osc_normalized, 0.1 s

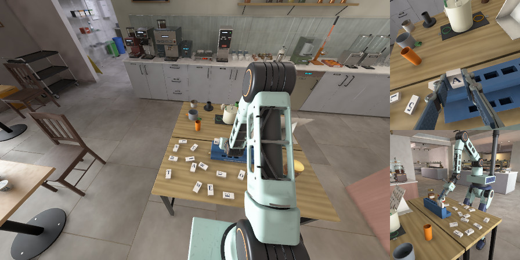R 590 23 152, 75 4 -66, -1 -100 -8, 31. Base. Camera 0 145 822, 70 9 -71, 13 -99 0

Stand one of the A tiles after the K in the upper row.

[-0.012, 0.004, -0.024, -0.014, -0.042, 0.000, 0.69, 0.000, 0.000, 0.000]
